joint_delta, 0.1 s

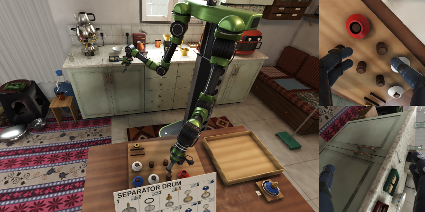R joints 49 11 107 0 -105 0, 445 -648 151, 50 -60 -62, 40 -47 79, 126, tips 0 -75 146, 12 74 147, -12 74 147. L joints 33 19 93 11 -75 164, 560 506 115, -1 0 -100, 96 28 -1, 64, tips 0 41 145, 12 -40 147, -12 -40 147. Torso joints 597. Base. Camera 904 835 902, -42 -64 -64, -86 51 6

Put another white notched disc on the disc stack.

R500500500500500500500i500500500m500500500 L437579354477577529501t500500500i500500500m500500500 B500500500
